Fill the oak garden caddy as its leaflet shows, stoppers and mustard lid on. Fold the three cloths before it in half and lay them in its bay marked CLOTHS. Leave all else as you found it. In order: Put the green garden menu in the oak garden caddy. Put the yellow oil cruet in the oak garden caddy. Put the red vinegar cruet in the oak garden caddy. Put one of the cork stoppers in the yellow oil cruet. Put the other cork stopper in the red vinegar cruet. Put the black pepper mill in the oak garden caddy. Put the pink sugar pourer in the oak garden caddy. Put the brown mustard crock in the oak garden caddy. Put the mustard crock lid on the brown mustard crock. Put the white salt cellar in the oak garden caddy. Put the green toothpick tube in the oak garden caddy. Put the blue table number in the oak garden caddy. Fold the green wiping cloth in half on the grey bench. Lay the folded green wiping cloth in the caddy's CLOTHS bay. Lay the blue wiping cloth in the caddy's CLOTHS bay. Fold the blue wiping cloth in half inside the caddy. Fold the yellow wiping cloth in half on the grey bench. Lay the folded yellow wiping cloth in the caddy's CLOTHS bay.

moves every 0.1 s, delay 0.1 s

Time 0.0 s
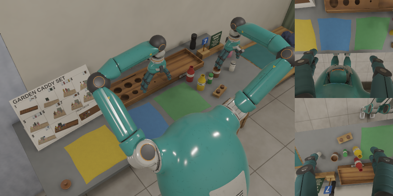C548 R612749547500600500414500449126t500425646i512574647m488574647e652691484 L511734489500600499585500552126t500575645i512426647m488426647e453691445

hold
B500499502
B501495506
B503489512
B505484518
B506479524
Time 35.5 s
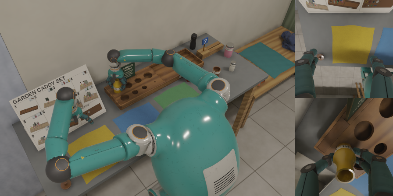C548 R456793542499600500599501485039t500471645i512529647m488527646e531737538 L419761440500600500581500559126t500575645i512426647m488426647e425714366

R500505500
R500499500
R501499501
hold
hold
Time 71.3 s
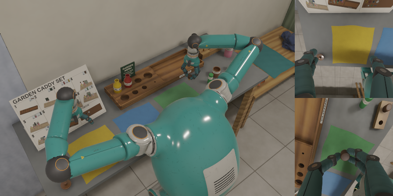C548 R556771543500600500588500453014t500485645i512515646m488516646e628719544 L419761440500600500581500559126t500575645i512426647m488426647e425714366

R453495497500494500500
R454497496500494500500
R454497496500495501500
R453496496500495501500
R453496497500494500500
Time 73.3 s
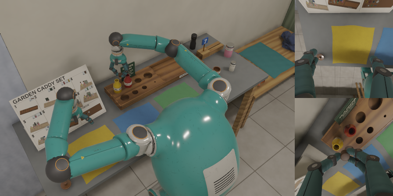C548 R459765541501600499599499485013t500485645i512515646m488516646e530722536 L419761440500600500581500559126t500575645i512426647m488426647e425714366

R490509503t500512495i500489496m500491497
R497508501t500509497i500491497m500493498
R500505501
hold
Rt500510496
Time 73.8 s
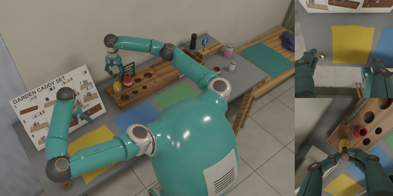C548 R455768542500600500599500485014t500484645i512515646m488516646e528723534 L419761440500600500581500559126t500575645i512426647m488426647e425714366

hold
Rt500511495i500490496m500492497
R500501500t500518492i500485494m500487495
R501502501t500520491i500484493m500485494
R501503501i500483493m500484494
R501503501t500520491
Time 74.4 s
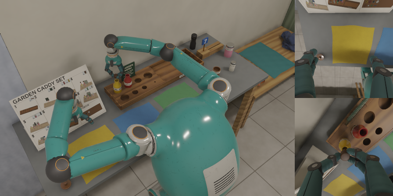C548 R455769542500600500599500485013t500485645i512515646m488516646e528724535 L419761440500600500581500559126t500575645i512426647m488426647e425714366

R501504500
R500504500t500519491m500485494
R500504500
R500504500
R500505500
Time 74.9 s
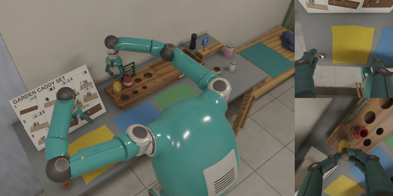C548 R455771542500600500599500484013t500485645i512515646m488516646e529725535 L419761440500600500581500559126t500575645i512426647m488426647e425714366

R500505500
R500505500
R500504500
R500504500
R500504500
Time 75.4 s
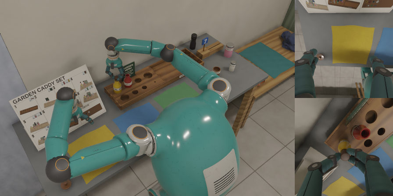C548 R456774543500600500599500484013t500485645i512515646m488516646e529726536 L419761440500600500581500559126t500575645i512426647m488426647e425714366

R500504500
R500504500
R500504500
hold
Rt500520491i500483493m500484494
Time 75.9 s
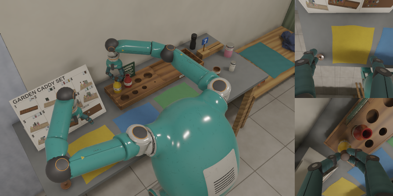C548 R455775543500600500599500484012t500485645i512515646m488516646e529727536 L419761440500600500581500559126t500575645i512426647m488426647e425714366

R500502500t500523488i500480491m500482492
Rt500525487i500478490m500480491
Rt500526486m500479491
Rt500527485i500478489
R500503499m500479491
R500504499
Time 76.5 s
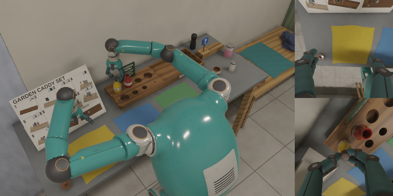C548 R456775543500600500599500484012t500486645i512514646m488515645e529727536 L419761440500600500581500559126t500575645i512426647m488426647e425714366

R500504500
R500505500i500477489m500478490
R500506500t500528484
R500507500
hold
R500507500
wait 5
R500506500
R500504500
R500502500
R500500500
R500499500
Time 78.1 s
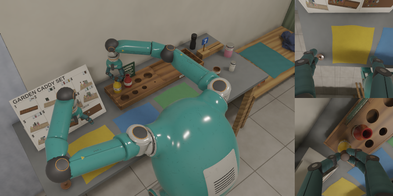C548 R455775543500600500599500484012t500486645i512514645m488515645e529727536 L419761440500600500581500559126t500575645i512426647m488426647e425714366

R500497500
Rt500523489i500481492m500482493
R500498500t500519491i500484493m500485494
R500499500
hold
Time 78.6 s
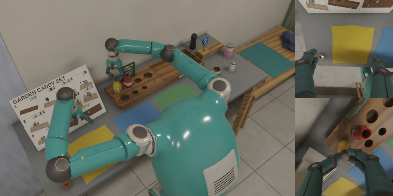C548 R456774543500600500599500484012t500486645i512514646m488515646e529727536 L419761440500600500581500559126t500575645i512426647m488426647e425714366

hold
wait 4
R500503500
R500507500
R500510500
R500510500
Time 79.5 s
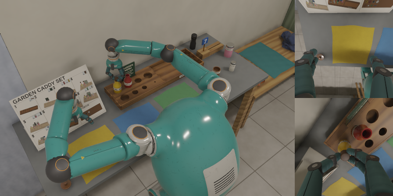C548 R455775543500600500599500484012t500485645i512514646m488515645e529727536 L419761440500600500581500559126t500575645i512426647m488426647e425714366

R500513500t500523489i500481492m500482493
R500515500t500526487i500479491m500480492
R500517500t500529483i500478490m500479491
R500518500
hold
R500518500
hold
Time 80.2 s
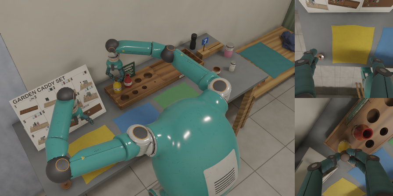C548 R455776542500600500599500484011t500486644i512514645m488515644e529728536 L419761439500600500581500559126t500575645i512426647m488426647e425714366

R500518500
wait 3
R500519500
hold
hold
R500516500
R500514500
R500511500
R500509500
hold
R500508500
hold
hold
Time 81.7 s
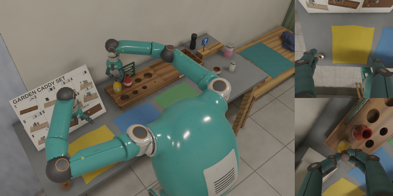C548 R455776542500600500599500484012t500486644i512514645m488516645e529727536 L419761440500600500581500559126t500575645i512426647m488426647e425714366

R500506500
R500504500
R500502500
R500500500
R500499500
R500499500t500526486i500479491m500480492
R500499500t500520491i500484494m500484495
hold
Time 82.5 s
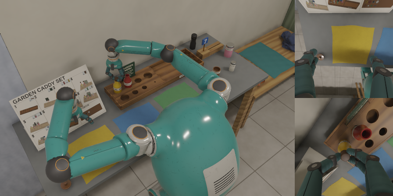C548 R455775542500600500599500484012t500486644i512515646m488516645e529727536 L419761440500600500581500559126t500575645i512426647m488426647e425714366

Rm500484494
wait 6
R500501500
hold
hold
R500501500t500510496i500491497m500492497
Rt500499500i500499500m500499500
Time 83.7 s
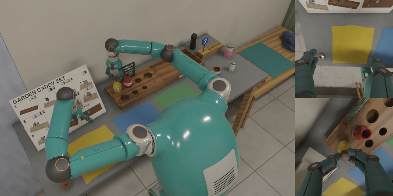C548 R455775542500600500599500484012t500486645i512515646m488516646e529727536 L419761440500600500581500559126t500575645i512426647m488426647e425714366

Rt500499500i500501500m500501500
Rt500498500i500503500m500503500
Rt500497500i500504500m500504500
Rt500492500i500509500m500509500
Rt500490500i500509500m500509500
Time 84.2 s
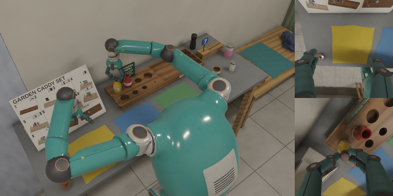C548 R455775542500600500599500484020t500482645i512518646m488519646e529727536 L419761440500600500581500559126t500575645i512426647m488426647e425714366

Rt500493500i500507500m500505500
hold
hold
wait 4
R500498500
R500495500
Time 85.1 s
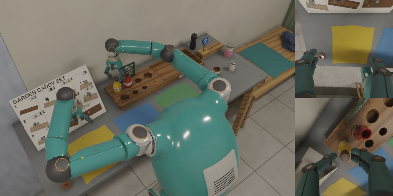C548 R455775542500600500599500484035t500473645i512526646m488526646e529727536 L419761440500600500581500559126t500575645i512426647m488426647e425714366

R500488500
R501480500
R509478497
R524483492
R536489488
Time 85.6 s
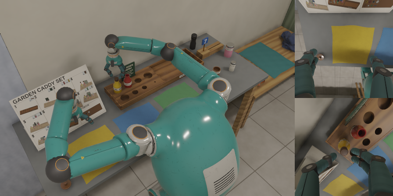C548 R458767541500600500599500485035t500473645i512526646m488526646e533722539 L419761440500600500581500559126t500575645i512426647m488426647e425714366

R543495487
R546499488
R547501490499500500500
R547502494499501500500
R547503499499504500500
